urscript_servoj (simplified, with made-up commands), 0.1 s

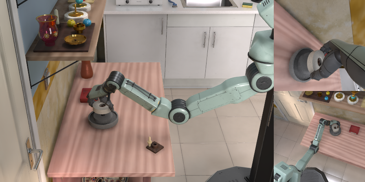R joints 23 55 70 -31 -92 1, 725 -392 101, -28 -30 -91, 74 -67 0, 92, tips 21 1 149, 27 112 150, 5 112 150, -16 106 145. Torso joints 321. Camera 1084 1207 1152, -28 -81 -51, -95 33 0
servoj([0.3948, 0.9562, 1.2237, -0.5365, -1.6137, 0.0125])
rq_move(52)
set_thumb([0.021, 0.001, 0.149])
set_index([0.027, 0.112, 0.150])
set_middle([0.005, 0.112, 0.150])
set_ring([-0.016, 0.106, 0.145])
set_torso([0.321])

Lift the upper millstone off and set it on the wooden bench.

servoj([0.3943, 0.9751, 1.2267, -0.5391, -1.6320, 0.0009])
rq_move(84)
set_thumb([0.020, 0.035, 0.147])
set_index([0.027, 0.090, 0.150])
set_middle([0.005, 0.100, 0.149])
